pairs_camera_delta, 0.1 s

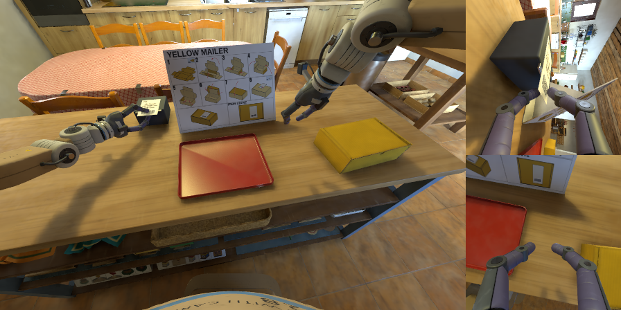R 187 -111 537, -13 35 93, 94 -26 23, 26, tips 0 -22 146, 0 21 147. L -340 -158 684, 50 -49 72, 11 -79 -61, 11, tips 0 14 146, 0 -13 147. Base. Head 0 48. Camera 481, 0 -66 -75

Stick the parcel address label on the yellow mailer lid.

R: position x=+0 y=+0 z=+0 grip=+1 thumb thumb_x=+0 thumb_y=+0 thumb_z=+0 index index_x=+0 index_y=+0 index_z=+0 | L: position x=+0 y=+0 z=+0 grip=-8 thumb thumb_x=+0 thumb_y=-4 thumb_z=+0 index index_x=+0 index_y=+5 index_z=+0 | base forward=+0 left=+0 turn_left=+0.0
